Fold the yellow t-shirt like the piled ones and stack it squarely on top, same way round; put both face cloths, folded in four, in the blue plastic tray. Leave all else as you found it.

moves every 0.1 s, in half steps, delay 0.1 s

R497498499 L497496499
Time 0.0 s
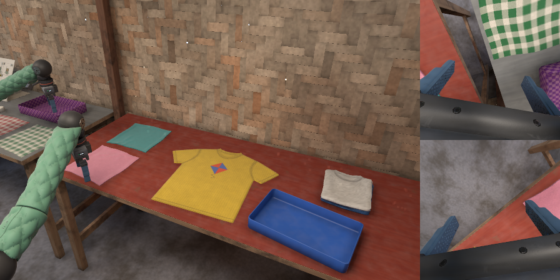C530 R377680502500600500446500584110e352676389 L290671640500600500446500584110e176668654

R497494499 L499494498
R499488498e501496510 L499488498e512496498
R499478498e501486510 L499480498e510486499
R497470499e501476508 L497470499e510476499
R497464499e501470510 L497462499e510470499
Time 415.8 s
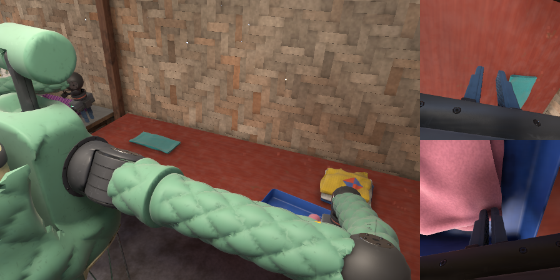C530 R604714436500600501594500465000e559606330 L350673607511598518548479585022e230614542

R497502499500500500500
R497504499
hold
R497502499
hold
hold
R497504499
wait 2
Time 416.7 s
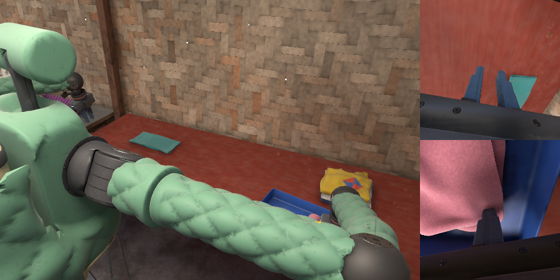C530 R604714436500600500594500465000e559606330 L350673607511598518548479585022e230615542

R497496499
R497496499501500502500
R498492501501500504500
R498486501501500504540
R497482499501500504500
R496480499501500504500
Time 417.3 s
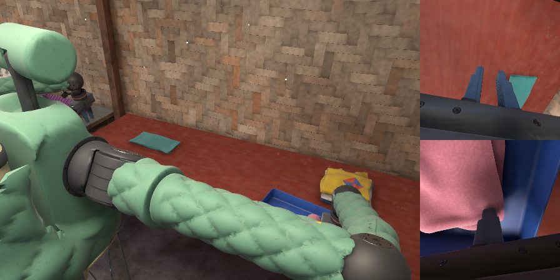C530 R604713436498600501594502465000e559606330 L350673607511598518548479585022e230615542

R496478499503500508500
R494478500503500509518
R494482500503500509500
R492488501503500508500
R494496500
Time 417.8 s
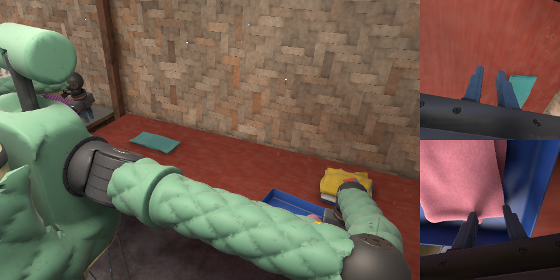C530 R603709436492600503593509465041e559605329 L350673607511598518548479585022e230614542

R494502502
R496502501
hold
hold
hold
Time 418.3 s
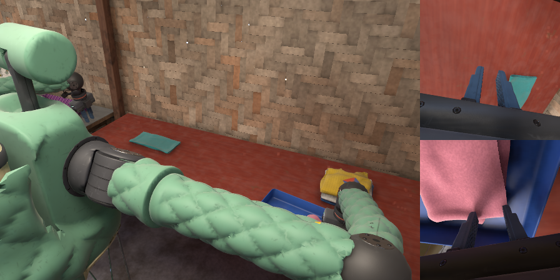C530 R602709437490599503593511465041e559606329 L350673607511598518548479585022e230614542

R497500499
R496504499
R496508499
R494510500
R496508499
R496504499
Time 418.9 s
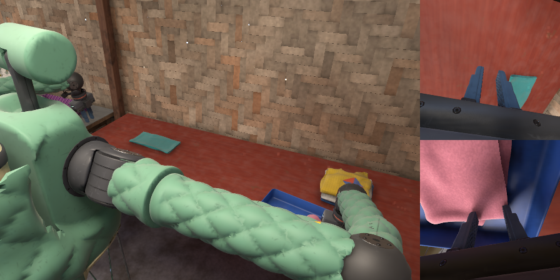C530 R602711437490599503593511465041e559606329 L350673607511598518548479585022e230614542

hold
hold
R497498499
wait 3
R498498501
R498500501
R497502499
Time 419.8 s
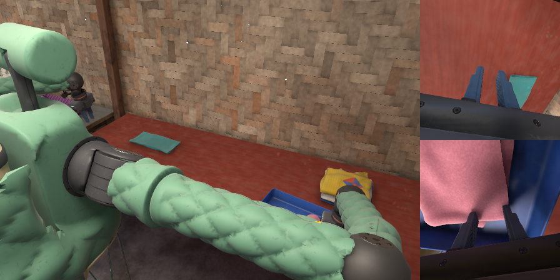C530 R601713437490599503593511465041e559606330 L350673607511598518548479585022e230614542

R497504499
R497504499
R497502499
R497502499
hold
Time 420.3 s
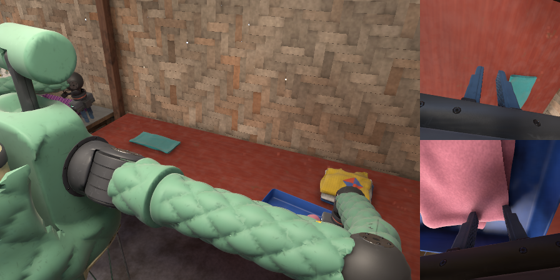C530 R601714437490599503593511465041e560606330 L350673607511598518548479585022e230614542

R496502499502500499495
hold
R494502500500500500495
R492502501
R492500503499500498495
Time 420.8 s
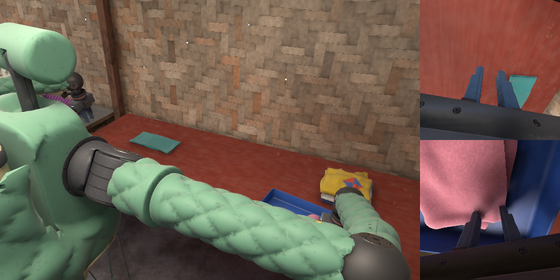C530 R600714437490599504593511465031e559606330 L350673607511598518548479585022e230614542

R492500503
R490502501500500500494
R490502501
R492502501500500500495
R492502501
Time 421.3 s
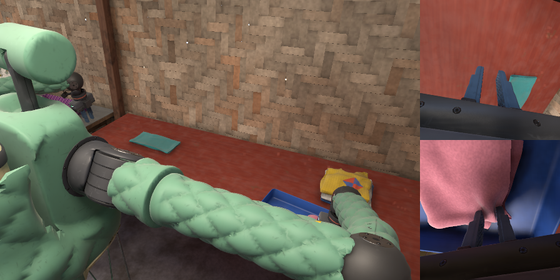C530 R599714438490599504593511465017e559606330 L350673607511598518548479585022e230615542

R492502503500500500494
R492502503
R494504500500500500494
R494502500
hold
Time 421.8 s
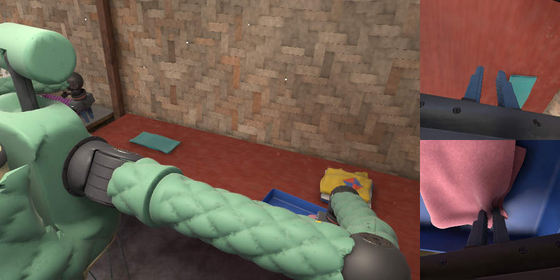C530 R598714438490599504593511465010e559606330 L350673607511598518548479585022e230615542

hold
R497504499500498500495
hold
hold
hold
R497494499499502498500
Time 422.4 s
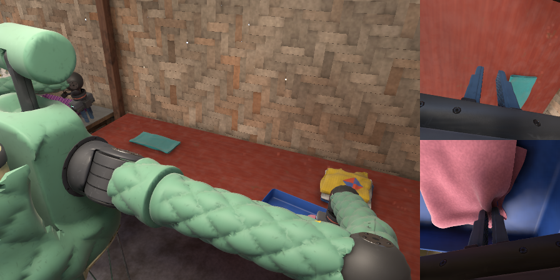C530 R597714438490599504593511466008e559606330 L350673607511598518548479585022e230615542

R497492499499502496500
R498488501498504494500
R496480501497506492500
R494478502497508492500
R494480502497512491500
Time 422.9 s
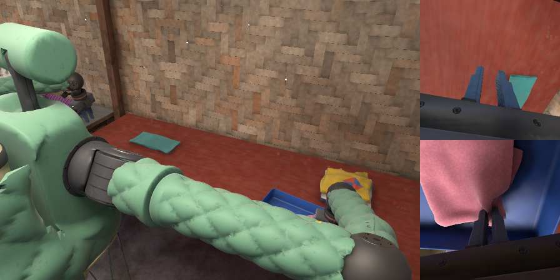C530 R597711439494600502592506462008e559605329 L350673607511598518548479585022e230615542

R489482504495516491500
R486486507494518489500
R484490510494520489500
R482492510494522489500
R484494508495522491500
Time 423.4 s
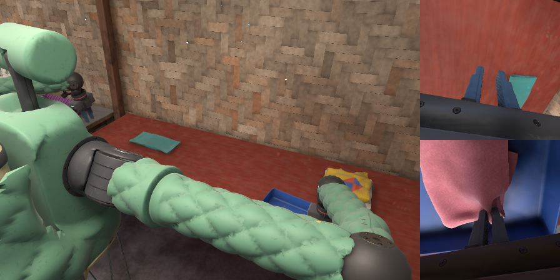C530 R594708441503600498585496448008e559605329 L350673607511598518548479585022e230614542

R482496510495520491500
R484500510493520492500
R484502510493520492500
R487502506496516495500
R489502506499512496500
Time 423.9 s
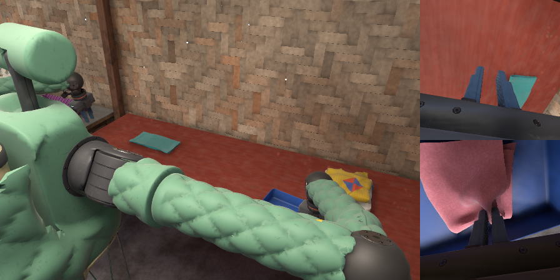C530 R590708443509599491574487434008e561607332 L350673607511598518548479585022e230614542

R494500502499508496500
hold
hold
R497500499503500503500
R497504499507500508500
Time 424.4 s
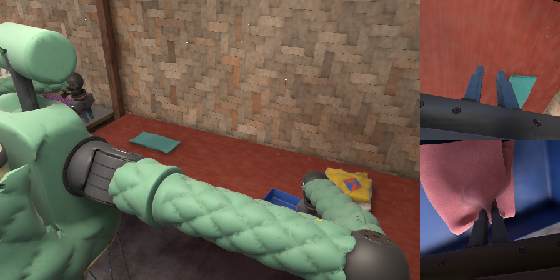C530 R590709444510599490570486430008e562608334 L350673607511598518548479585022e230614542

R497508499510500511500
R497508499511500513500
R497506499510500511500
R497504499509500507500
hold
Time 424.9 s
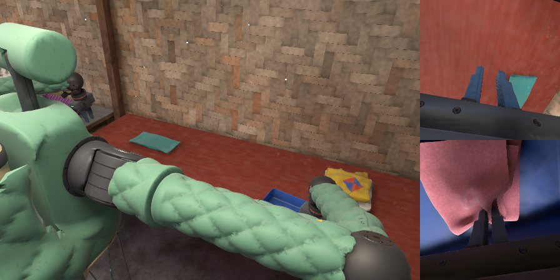C530 R589711444501600499572499430008e561607332 L350673607511598518548479585022e230614542

hold
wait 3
R499500498
hold
hold
hold
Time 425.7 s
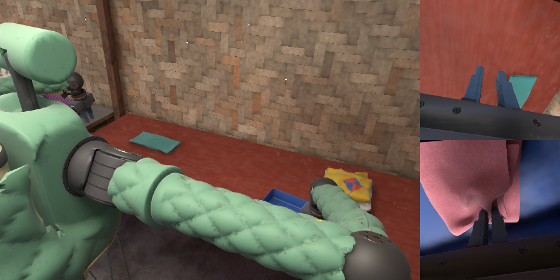C530 R589712444500600500571500430008e560607331 L350673607511598518548479585022e230614542

R497498499500500500505
hold
hold
R499498498501500502497
hold
R499498498500500500500
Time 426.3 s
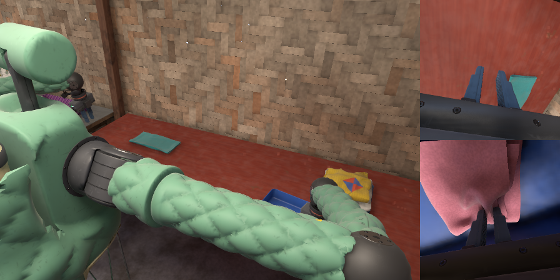C530 R589712444499600500572501430011e560607331 L350673607511598518548479585022e230614542

hold
hold
R498498501500500500508
hold
hold
hold
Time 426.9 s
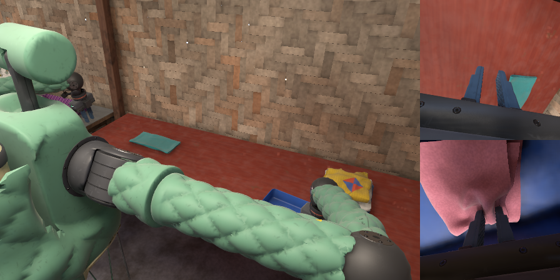C530 R589712444499600500571500430019e560607332 L350673607511598518548479585022e230614542

hold
hold
hold
hold
hold
hold
hold
hold
hold
hold
hold
hold
hold
hold
hold
hold
hold
hold
hold
hold
hold
hold
hold
hold
hold
hold
hold
hold
hold
hold
hold
hold
hold
hold
hold
hold
hold
hold
hold
hold
hold
hold
hold
hold
hold
hold
R499496498500500500506
hold
hold
R497498499
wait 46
R497498499500500500506
hold
